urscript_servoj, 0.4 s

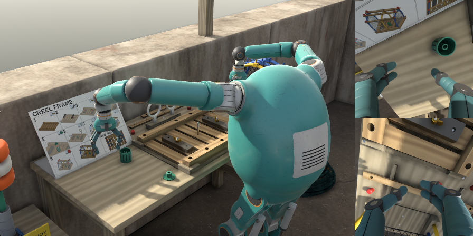R joints 86 61 -74 100 91 -84 19, 475 -202 126, 0 0 -100, 79 62 0, 26, tips 0 -22 145, 12 21 146, -12 21 147. L joints 73 106 -88 92 -73 65 -103, 355 584 104, 0 0 -100, -20 -98 0, 71, tips 0 44 146, 12 -44 147, -12 -43 147. Torso joints 478. Base. Camera -1040 1063 955, 77 -46 -44, -51 -86 0
servoj([1.4969, 1.0697, -1.2880, 1.7511, 1.5847, -1.4672, 0.3371]) # right
rq_move(203) # right
set_thumb([0.000, -0.022, 0.145]) # right
set_index([0.012, 0.021, 0.146]) # right
set_middle([-0.012, 0.021, 0.147]) # right
servoj([1.2795, 1.8428, -1.5426, 1.6043, -1.2790, 1.1358, -1.7912]) # left
rq_move(112) # left
set_thumb([0.000, 0.044, 0.146]) # left
set_index([0.012, -0.044, 0.147]) # left
set_middle([-0.012, -0.043, 0.147]) # left
set_torso([0.478])
set_base([0.000, 0.000, 0.0000])

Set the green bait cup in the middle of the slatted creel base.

servoj([1.4973, 1.0689, -1.2882, 1.7503, 1.5848, -1.4676, 0.3374]) # right
set_index([0.012, 0.020, 0.146]) # right
set_middle([-0.012, 0.022, 0.147]) # right
servoj([1.2626, 1.8278, -1.5512, 1.5784, -1.2779, 1.1127, -1.8097]) # left
rq_move(111) # left
set_index([0.012, -0.045, 0.147]) # left
set_base([0.000, 0.000, 0.0001])
